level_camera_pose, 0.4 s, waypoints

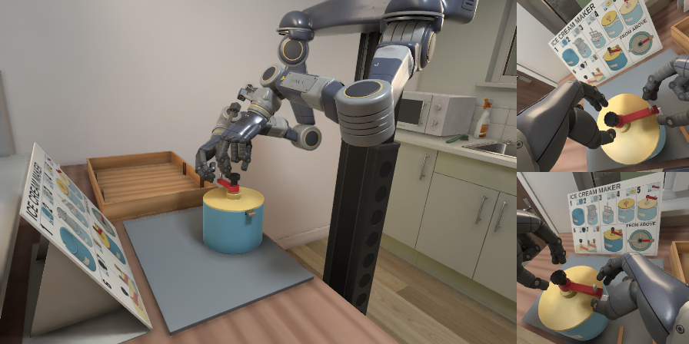R -94 281 816, 41 64 -65, -85 1 -53, 32, tips 15 23 124, 24 70 125, 6 70 125, -10 40 66, -21 39 60. L -46 234 742, 0 100 0, 74 0 67, 41, tips 15 -19 125, 23 -75 126, 6 -75 125, -10 -40 66, -22 -39 60. Base. Camera 445, 2 31 95, 100 -5 0
R477570454541564435415501447032t500500500i500500500m500500500r500500500l500500500 L489558435500600500574500567041t500500500i500500500m500500500r500500500l500500500 B500500500

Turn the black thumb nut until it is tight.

R478572452541564435415500447023t500503500i500495500m501496500l500499500 L489562435500600500574500567040t500498500i500503500m500502500
